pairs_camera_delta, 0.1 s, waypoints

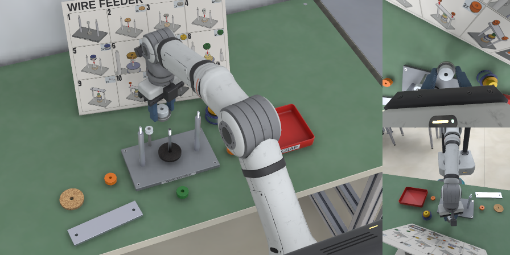R -75 -43 1588, -2 65 76, 74 -50 44, 45. Camera 2099, 2 -65 -76

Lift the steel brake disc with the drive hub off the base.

position x=-3 y=+17 z=+33 rotation rx=-0.4 ry=+10.0 rz=+11.8 grip=-9
